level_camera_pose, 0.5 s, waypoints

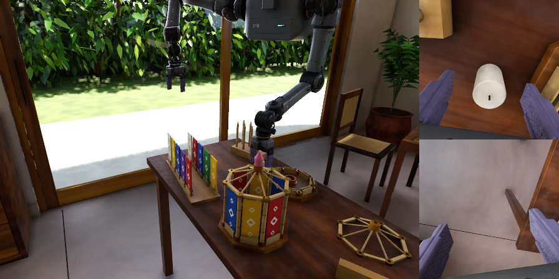R -189 296 1494, 0 100 0, 79 0 -61, 94. L 240 557 1091, 0 100 0, 60 0 -80, 82. Base. Camera 600, 0 38 93, 100 -1 0
R453574623500600500579500439094 L560639523500600500560500420082 B500500500

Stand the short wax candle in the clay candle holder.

L560639523500600500561500421033
